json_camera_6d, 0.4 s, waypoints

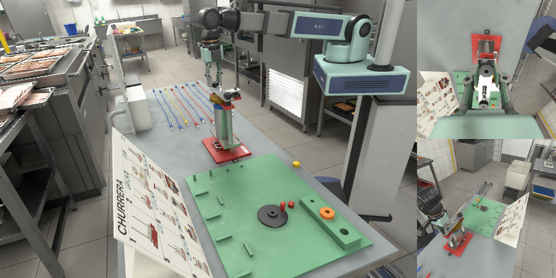R 23 -226 1009, 9 87 49, 91 -28 32, 29. Base. Camera 568, -9 -87 -49
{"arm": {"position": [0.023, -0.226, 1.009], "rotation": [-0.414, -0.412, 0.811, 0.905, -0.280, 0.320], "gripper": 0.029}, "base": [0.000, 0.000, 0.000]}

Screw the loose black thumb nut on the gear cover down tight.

{"arm": {"position": [0.024, -0.226, 1.009], "rotation": [0.550, -0.454, 0.701, 0.830, 0.202, -0.521], "gripper": 0.000}, "base": [0.000, 0.000, 0.000]}
